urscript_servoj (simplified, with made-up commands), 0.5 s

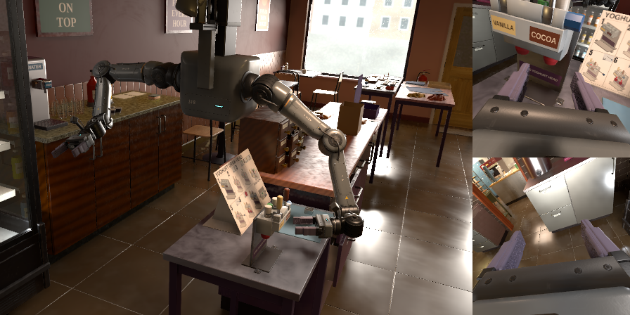R joints -8 90 -41 122 37 -17 -98, 497 -399 293, 96 14 -24, 9 -97 -22, 94. L joints -21 60 -33 53 52 96 -100, 245 501 126, 42 -90 -7, -91 -42 0, 70. Torso joints 537. Base. Camera 1648 908 860, -85 -41 -32, -45 89 6
right: servoj([-0.1443, 1.5640, -0.7221, 2.1221, 0.6455, -0.3043, -1.7066])
right: rq_move(0)
left: servoj([-0.3658, 1.0544, -0.5754, 0.9168, 0.9028, 1.6754, -1.7366])
left: rq_move(66)
set_torso([0.537])
set_base([0.000, 0.000, 0.0000])

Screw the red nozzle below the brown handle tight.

halt
